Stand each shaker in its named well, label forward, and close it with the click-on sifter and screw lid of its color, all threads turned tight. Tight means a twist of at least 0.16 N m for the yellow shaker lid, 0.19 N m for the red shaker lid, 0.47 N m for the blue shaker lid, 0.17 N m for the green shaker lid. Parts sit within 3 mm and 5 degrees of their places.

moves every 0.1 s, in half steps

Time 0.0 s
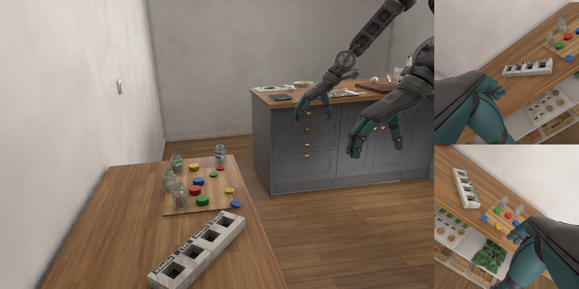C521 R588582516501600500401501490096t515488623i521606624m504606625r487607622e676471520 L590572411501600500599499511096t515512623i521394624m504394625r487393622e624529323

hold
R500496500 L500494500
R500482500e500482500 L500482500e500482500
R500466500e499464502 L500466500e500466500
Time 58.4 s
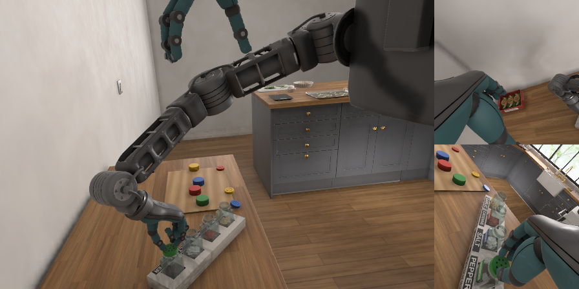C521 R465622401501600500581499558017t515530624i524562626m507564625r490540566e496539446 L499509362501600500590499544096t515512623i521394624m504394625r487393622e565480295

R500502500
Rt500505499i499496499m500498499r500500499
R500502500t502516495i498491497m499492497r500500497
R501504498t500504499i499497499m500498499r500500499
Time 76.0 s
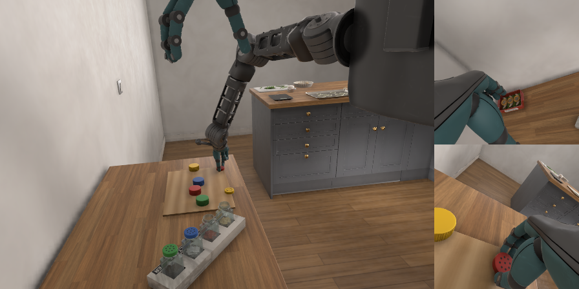C521 R498646562501600501517499599032t515522624i523569625m506570625r490540563e534519521 L499509362501600500590499544096t515512623i521394624m504394625r487393622e565480295

hold
Rt501513497i499495499r500500497
hold
R503500500
R501478496r500501497
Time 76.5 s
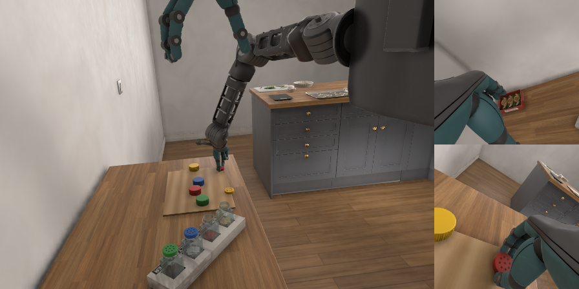C521 R498646562501600501517499599031t515523624i524569625m506569626r490540559e534519522 L499509362501600500590499544096t515512623i521394624m504394625r487393622e565480295

R498454483
R495442454
R494446421m500494498r500501499
R493454400
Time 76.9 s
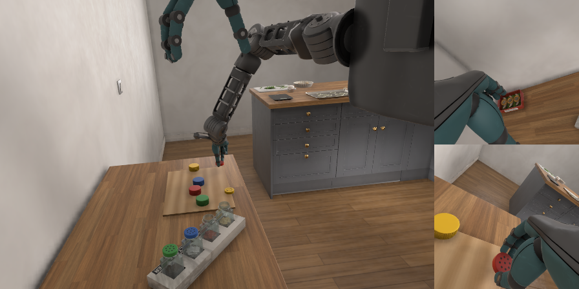C521 R497635552501600501517499599031t515523624i524569625m506570626r490542557e542512526 L499509362501600500590499544096t515512623i521394624m504394625r487393622e565480295

R491460388
R492466384
R491472381
R491476381
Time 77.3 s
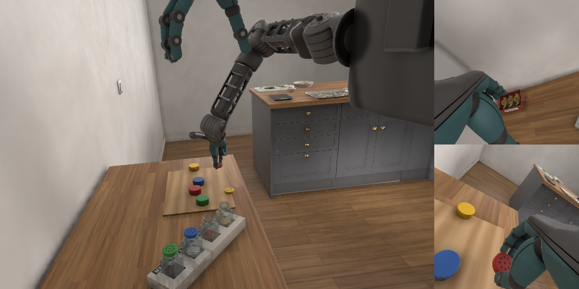C521 R496627528501600501517498599031t515523624i524569625m506569626r490542556e542510526 L499509362501600500590499544096t515512623i521394624m504394625r487393622e565480295

R491478381
R491482381
R493484382
R493484382
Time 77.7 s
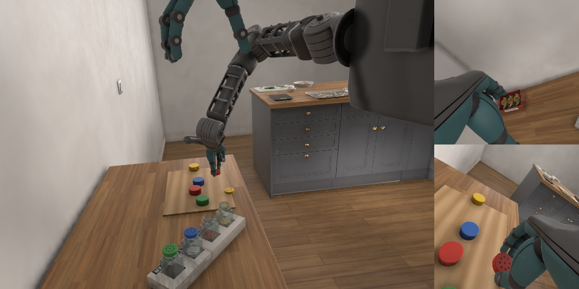C521 R494623502501600501517498599031t515523624i524569625m506569626r490542556e535514523 L499509362501600500590499544096t515512623i521394624m504394625r487393622e565480295

R491486381
R491488381
R491488381t500512498r500501499e435532449
R490490383e433528443
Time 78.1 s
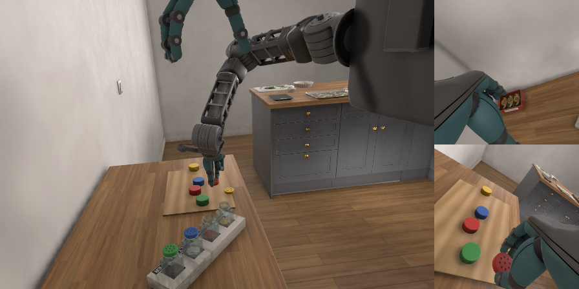C521 R492620476501600501517498599031t515523624i524569625m506569626r490542556e522521514 L499509362501600500590499544096t515512623i521394624m504394625r487393622e565480295

R490492383e433526435
R493496382
R493498382
R492500390
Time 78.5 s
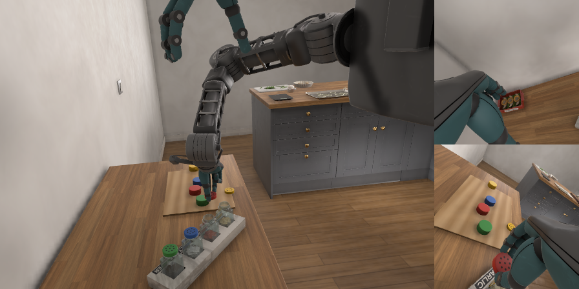C521 R490619451501600502517498599032t515523624i524569625m506569626r490543555e508528498 L499509362501600500590499544096t515512623i521394624m504394625r487393622e565480295

R493504405
R497510430
R497514453
R498510479
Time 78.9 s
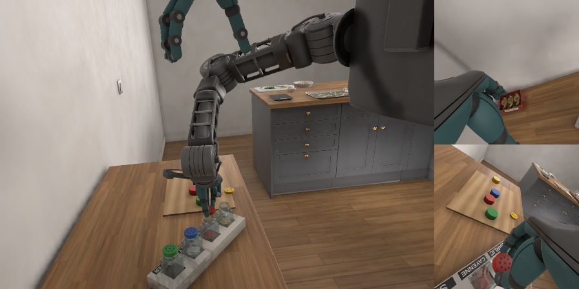C521 R489621435502600502517498599032t515523624i524569625m506569626r490543555e502533485 L499509362501600500590499544096t515512623i521394624m504394625r487393622e565480295

hold
hold
hold
hold
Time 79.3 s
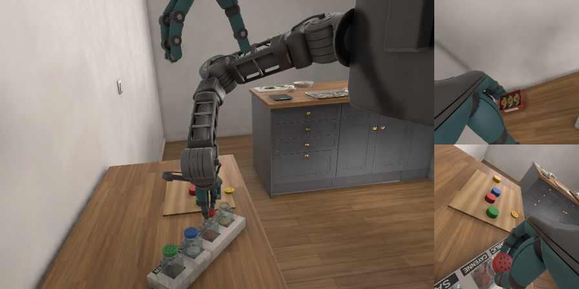C521 R489621434501600501517498599032t515523624i524569625m506569626r490543555e502534484 L499509362501600500590499544096t515512623i521394624m504394625r487393622e565480295

R500504500
R497508500
R497510500
R500510500
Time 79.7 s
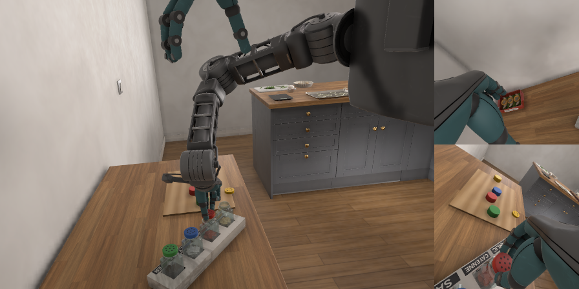C521 R489623434501600501516498599032t515523624i524569625m506569626r490543555e502534484 L499509362501600500590499544096t515512623i521394624m504394625r487393622e565480295

R500510500
R500510500
R500510500
R500510500
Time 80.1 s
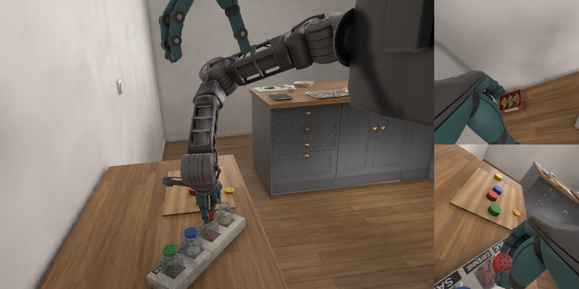C521 R489625434501600501516498599032t515523624i524569625m506569626r490543555e502535483 L499509362501600500590499544096t515512623i521394624m504394625r487393622e565480295

hold
R500502500
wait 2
Rt500506499i500497500m500497499
R500500500t500499500i500499500m500499500
R500496500497498500500t500498500i500502500m500502500
R500492500t500496500i500504500m500504500
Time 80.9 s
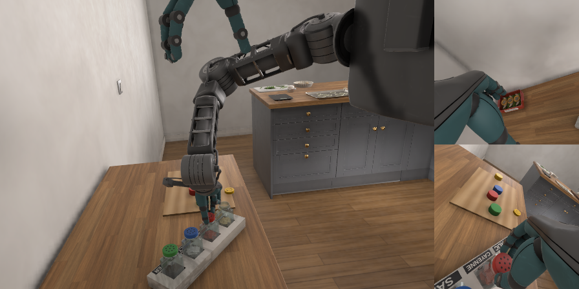C521 R489625434501600501516499599034t515521625i524570626m506570626r490543555e502535483 L499509362501600500590499544096t515512623i521394624m504394625r487393622e565480295

R500486500499500502500t500496500i500506500m500506500r500499503
R500482500t500497500r500499505
R500488500t500499500m500502500r500499506
Rr500499505
